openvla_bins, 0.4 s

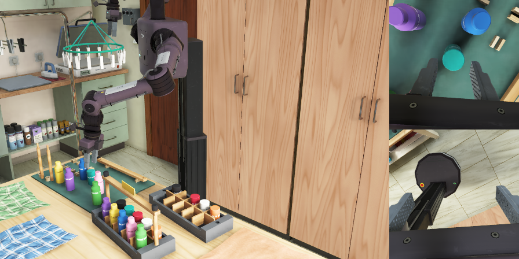R -437 -507 2156, -8 97 25, -39 -26 89, 110. L -438 139 1718, -15 91 40, 35 -32 88, 43. Base. Camera 827, 0 -94 -34

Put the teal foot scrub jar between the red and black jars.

129 128 128 128 128 128 255 127 136 131 128 128 128 99 128 128 128
